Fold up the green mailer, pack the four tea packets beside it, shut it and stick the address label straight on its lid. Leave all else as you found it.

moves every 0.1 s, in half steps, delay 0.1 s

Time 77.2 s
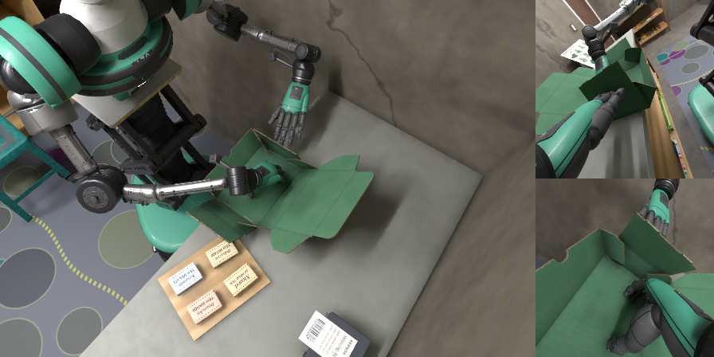C561 R497736368501600500565499576079t516499624i521593626m504593625r488594622l472595607e400690342 L516724420497600491530510595030t555396574i526356597m505344599r483358602l460379588e469694501

L529496545494492502500i500500499m500501502
Rt499502501 L527474549494488502500
R494514495t499501501i500501500m500501501r500501500 L516446541494484502500i500500501
R496500491t499500501i500502500m500502501l500501500 L503426528496482501500
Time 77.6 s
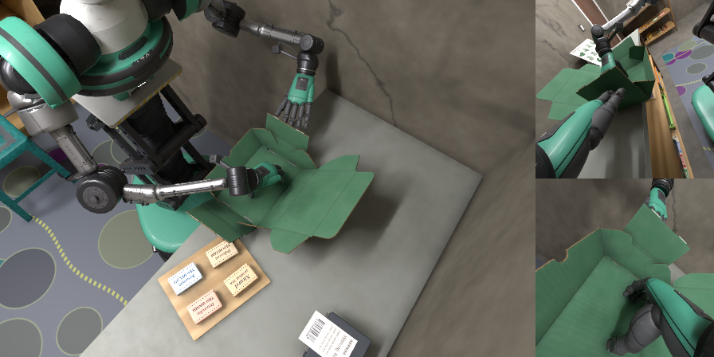C561 R497736368501600500565499576079t516499624i521593626m504593625r488594622l472595607e400690342 L521722429496599486524514596029t555396574i526356596m505347602r483358602l461379588e467693505

R498496471503496500500t500498500i500503500m500502500r500502500l500501499 L498434511496486498500m499500500
R503498448502492499500m500502500r500502500 L499454496498494497500m499500500
R512498443502492499500l500502499 L505464471498504491500
R520500450t500499500 L513466445497510482500e534500472
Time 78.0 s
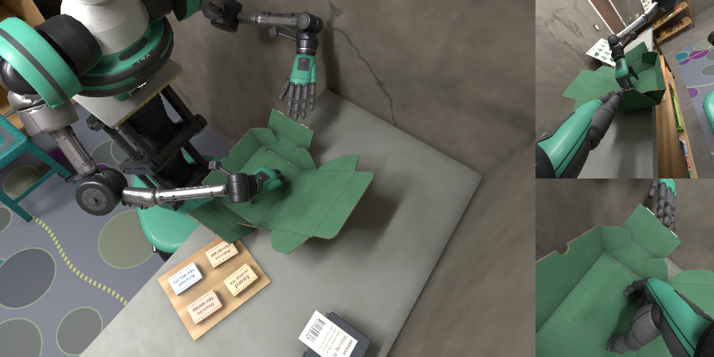C561 R496736362501600501563499578082t515499625i521595626m504595625r488595622l473594607e401689340 L522709432499598483515517597029t555396574i526356597m505347602r483358602l461379588e466691508

R527502459500498500500 L520466424496516475500e545500461
R533500467 L522462410495520471500
R535500473 L523466405495522466500
R535500476 L522474403495524464500
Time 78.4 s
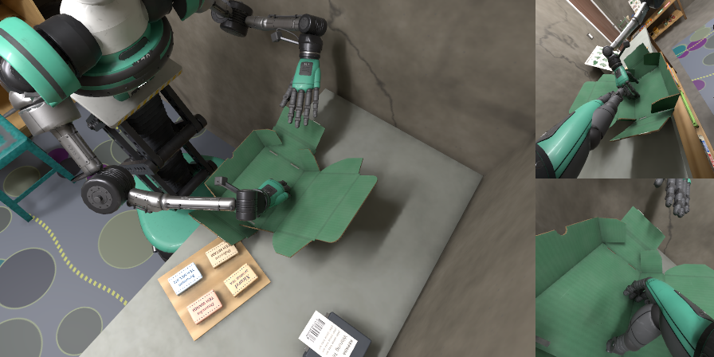C561 R502736353501600502561498579083t515498625i521596626m504596625r488596622l473595607e407684340 L526701417513597480528516595029t555396574i526356597m505347602r483358602l461379588e476691501

R524500492t500503500i500499500m500499500 L513508418499528463500
R508500511500502500500t500508501i500496501m500498500r499498500l500501500 L502542436507532462500
R493500533500506500500t500515501i500492501m500496500 L494550459507526470500
R483500550500508500500t501520501i500489501m500494500r500498500 L494534479504516482500
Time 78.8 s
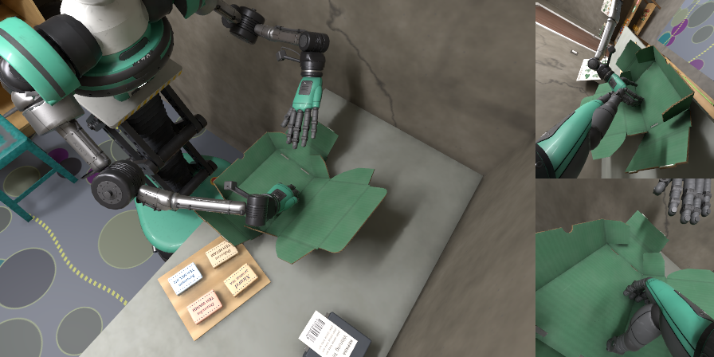C561 R507736351501600502562498579080t515500625i521594626m504595625r488596622l473595607e413682341 L530702399534591476550504587029t555396574i526356597m504347602r483358601l461379588e484689491

R479502556500508500500t501517500m500495500 L497518492501508492500
R479506551500506500500t501490499i500505499m500501500 L498506497500502497500
R485518534500504500500t501482498
R494528515t502479498 L500500500
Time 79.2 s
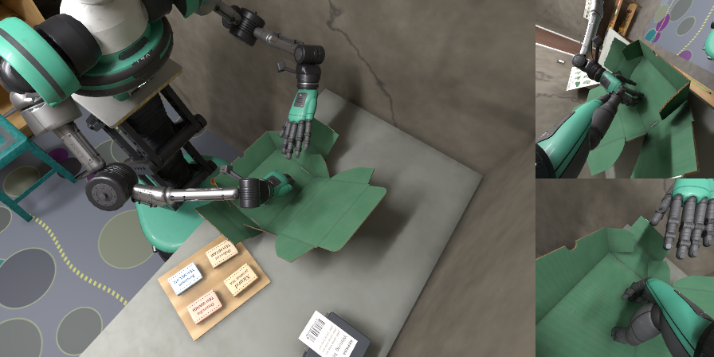C561 R503735362501600501566498575058t514515626i521585627m504590625r488594622l472595607e407687342 L530707396540588475556497583029t555396574i526356597m504347602r483358601l461379588e483690490

R494532502t503484498
Rt504487498
Rt505488498
Rt505489498
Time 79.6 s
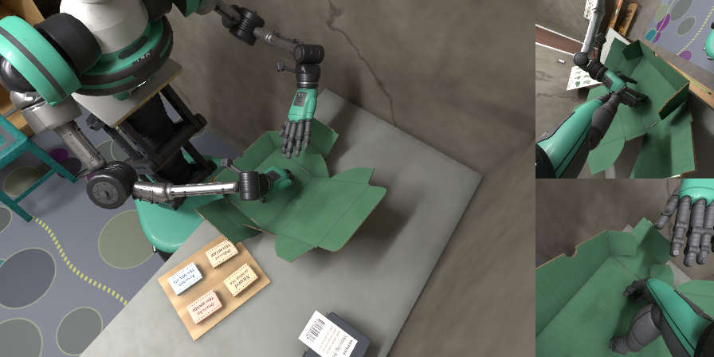C561 R504736365501600500566499575077t512501624i521593626m504592625r488594622l472595607e407687343 L529707396540588475556498583029t555396574i526356597m504347602r483358601l461379588e483690491

Rt505493499m500501501
Rt504496500
Rt504499500m499500501
Rt503502501
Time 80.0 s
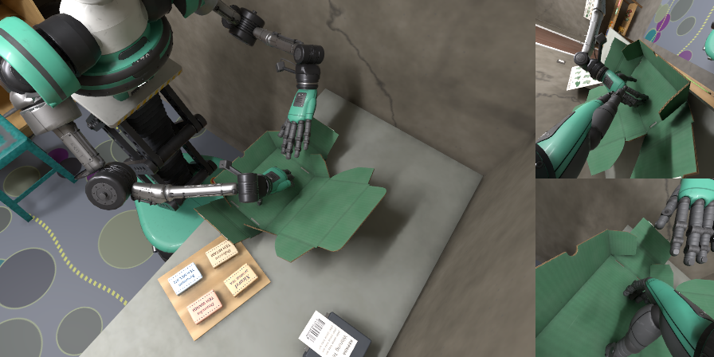C561 R504736364502600501566498575087t515492623i521594625m504594625r488594622l472595607e406687343 L529707396540588475556498583029t555396574i526356597m504347602r483358601l461379588e483690490

Rt503504501
Rt503505501m499499502
Rt503506501
Rt503507501
Rt503507501 Lt502501501i500501501r500499498l500498498
Rt502508501m500496502 Lt516514508i499508508m500504504
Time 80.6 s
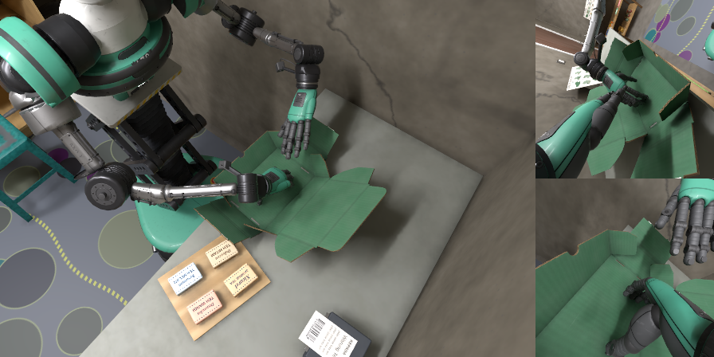C561 R503736364502600501566498575085t515495624i521593626m504596625r488594622l472595607e406687343 L529706396540588475556498583029t555396574i526356597m504347602r483358601l461379588e483690490

Rt502509501 Lt522542526i497518516m500515513r501504503l501500500
Rt502510501m499495501 Lt506571542i496526520m499532519r503518512l504506507
Rt502511501m499494501 Lt467590543i496525517m499535518r504526516l507510510
Rt502512501 Lt445578526m500531510r503524513l509511511
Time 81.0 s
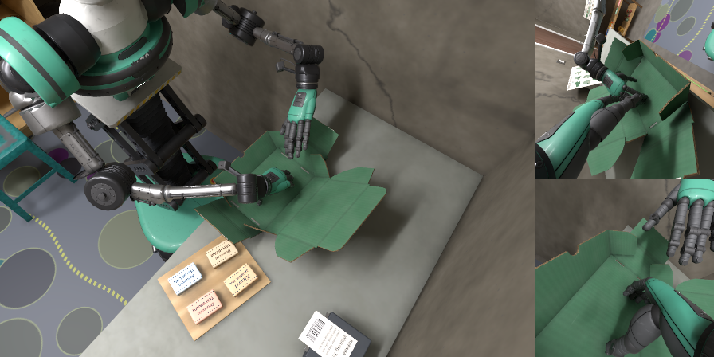C561 R503736364502600501566498575085t516495624i521593626m504596626r488594622l472595607e406687343 L529706396540588475556497583049t576431598i524373612m504362615r484365608l462380589e483690490

Rm499493501 Lt452546510i499513506m500518504r502514506l507512509
Rt502513501 Lt475525498r501509503
Rm500492501 Lt491511497
Rt501512501 Lt493506498l501500500
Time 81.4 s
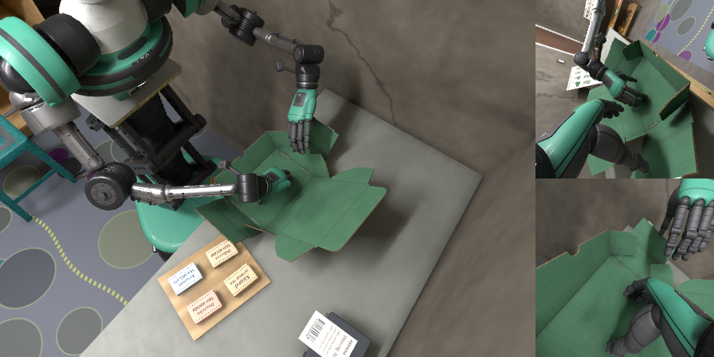C561 R503736364502600501566498575082t515497624i521593626m504596625r488594622l472595607e406687343 L529706396540588475556498583096t522506625i521393623m504393625r488390621l471396602e483690490

Rt501512501m500492501 Lr500501500
Rm500492501 Lt496498501i500503502m500503500r500504500l500499500
Rt501512501m500491500 L506504495500502500500t499494502i499505502m500501500
L510508493500504500500t500488503i499510502m500503500r500505500l500501501
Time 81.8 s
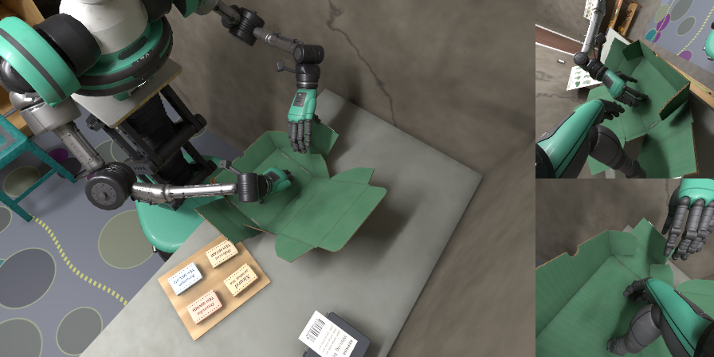C561 R503736364502600501566498575080t515499624i521593626m504595625r488594622l472595607e407687343 L529706396540588475556498583096t515512623i522394624m504394625r488394622l472398604e483690491

L511512492t500496501i500504501m500504500
L513512490501504502500t500493501i500501500m500503500r500505500l500503502
Rt502510502 L513510490t500483502i500503501m500506501l500503501
Rm499497501 L512510493500504500500t500499499i500496498m500504500r500504500l500504502
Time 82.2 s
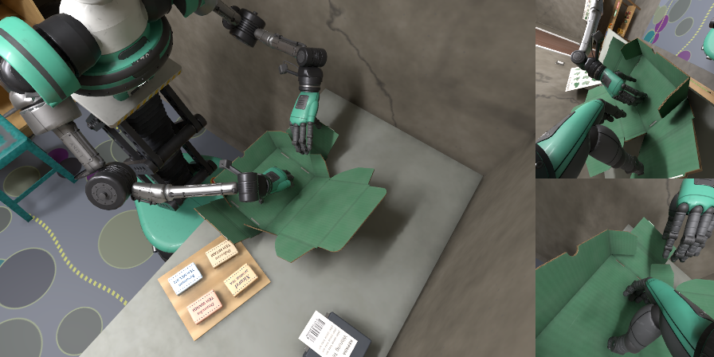C561 R503736364501600500566499575075t515501624i521593626m504590625r488594622l472595607e407687343 L531708394540588474558497581087t515504625i521405627m504398625r488399622l472400605e484690489

Rm499499501 L512510493500504500500t500502498i500500498m500505500r500504500l500502501
Rt502508501m499500501 L511512492500504500500i500503498m500504500r500504500l500502501
Rm500501501 L511512492t500500499i500501499m500505500r500504500l500503501
Rm500502501 L512512493500502500500t500495500i500503500m500505500r500504500l500505502
